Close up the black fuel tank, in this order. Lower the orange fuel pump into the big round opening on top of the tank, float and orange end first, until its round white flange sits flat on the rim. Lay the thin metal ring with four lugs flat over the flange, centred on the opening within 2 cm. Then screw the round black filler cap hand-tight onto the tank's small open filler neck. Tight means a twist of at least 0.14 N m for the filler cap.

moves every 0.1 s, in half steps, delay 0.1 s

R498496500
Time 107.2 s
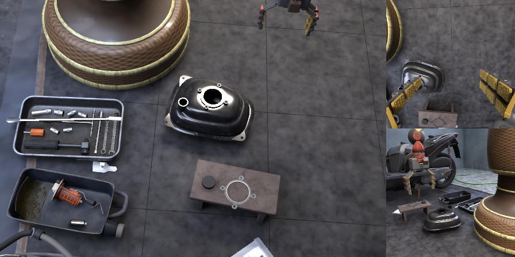C561 R581807510500600500600500495132e545640525

R498502500
R498512500e502524500
R500520502e502532500
R500516502e500528500
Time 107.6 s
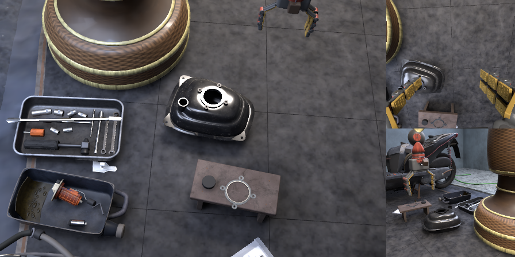C561 R581810510499600501600501495132e545643525

hold
hold
hold
hold
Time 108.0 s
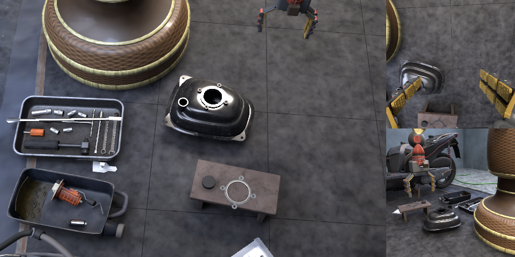C561 R582811510499600500600501495132e545643525

hold
R474502487498502502460
R447508469498502502460
R419516452496504504460
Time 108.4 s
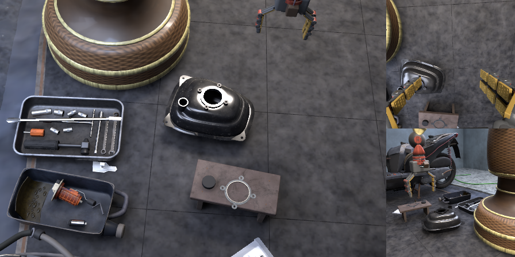C561 R577812507498600500600502494132e544644522

R409518444496504506500
R401520440494506508460
R399520440494506506460
R399520440494506506460
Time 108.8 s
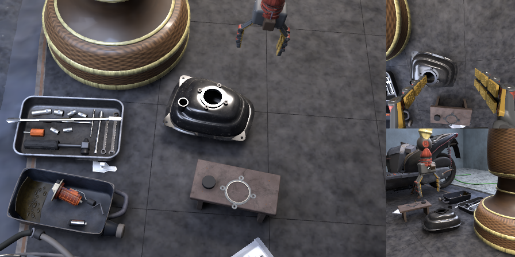C561 R558816496495600498599505491104e538645511

R399520438494506508460
R401520438494506508460
R401520438494504508460
R401518438494504506460
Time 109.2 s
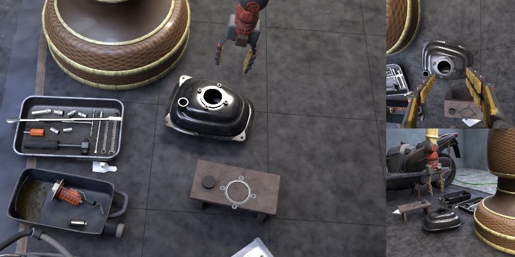C561 R538821483490599495599509487067e528649500

R399518438492504506460
R399518438492506506468
R399520438492506508500e441532453
R399520438492506508500
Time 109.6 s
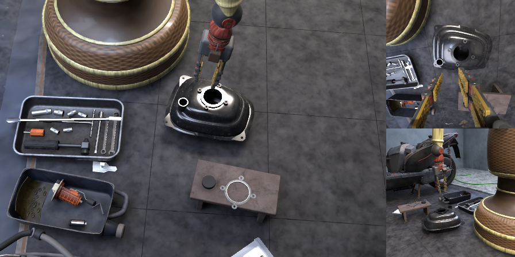C561 R517826471486599493598513483031e515654490

R401520438492504508500
R401518438492504508500
R401518436492504506500
R399518436492506506500
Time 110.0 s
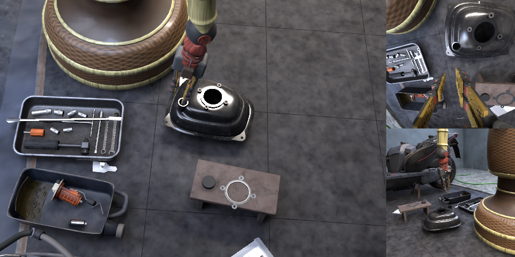C561 R497830459481598489596517479026e500659482

R399518438494506506500
R399518438494506508500
R399520438492504508500
R399520436492504508500
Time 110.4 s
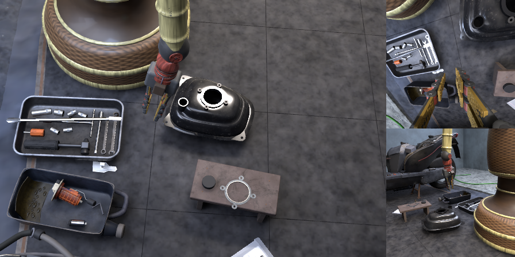C561 R477835447476596487595520475026e485665476

R399520438492504506500
R401518436492506506500
R399518438492504508500
R399518436492504508500
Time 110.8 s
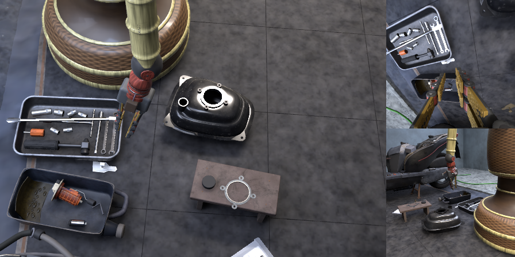C561 R457840435472595485593523471026e470672471

R399518436492504506500
R399518436492506506500
R399518436492504506500
R401522438492504506500
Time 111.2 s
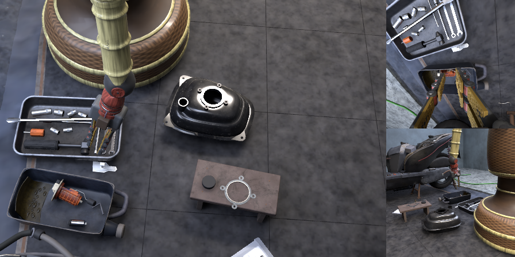C561 R437844422468593482591525467026e455680468

R405528440492504506500
R421542450492504506500
R437556459
R457570473
